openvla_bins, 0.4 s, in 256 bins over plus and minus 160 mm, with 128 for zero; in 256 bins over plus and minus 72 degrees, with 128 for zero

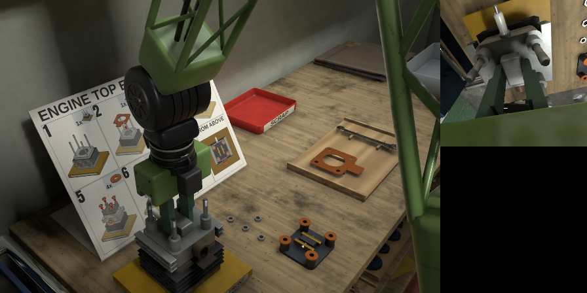R -67 131 705, 1 84 54, 70 -39 60, 26. Base. Camera 614, -1 -84 -54

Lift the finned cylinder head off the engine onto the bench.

128 111 117 128 128 128 0 128 128 128
